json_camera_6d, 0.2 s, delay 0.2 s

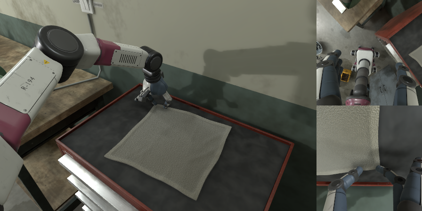R 7 -8 921, 17 63 76, -86 -28 42, 31, tips 0 -25 145, 23 101 130, 0 23 147, -23 101 130. L -490 -34 606, 5 79 61, 99 -12 7, 126, tips 0 76 145, 23 -74 147, 0 -74 147, -23 -74 147. Camera 575, -5 -79 -61
{"right": {"position": [0.007, -0.008, 0.921], "rotation": [-0.475, 0.725, -0.499, -0.864, -0.276, 0.421], "gripper": 0.031, "thumb": [0.000, -0.025, 0.145], "index": [0.023, 0.101, 0.130], "middle": [0.000, 0.023, 0.147], "ring": [-0.023, 0.101, 0.130]}, "left": {"position": [-0.490, -0.034, 0.606], "rotation": [-0.126, -0.601, 0.789, 0.991, -0.115, 0.070], "gripper": 0.126, "thumb": [0.000, 0.076, 0.145], "index": [0.023, -0.074, 0.147], "middle": [0.000, -0.074, 0.147], "ring": [-0.023, -0.074, 0.147]}}

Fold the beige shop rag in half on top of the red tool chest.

{"right": {"position": [0.007, -0.008, 0.921], "rotation": [-0.475, 0.724, -0.500, -0.864, -0.276, 0.421], "gripper": 0.032, "thumb": [0.000, -0.025, 0.145], "index": [0.023, 0.103, 0.129], "middle": [0.000, 0.024, 0.147], "ring": [-0.023, 0.103, 0.129]}, "left": {"position": [-0.490, -0.034, 0.606], "rotation": [-0.126, -0.600, 0.790, 0.991, -0.115, 0.070], "gripper": 0.126, "thumb": [0.000, 0.076, 0.145], "index": [0.023, -0.074, 0.147], "middle": [0.000, -0.074, 0.147], "ring": [-0.023, -0.074, 0.147]}}
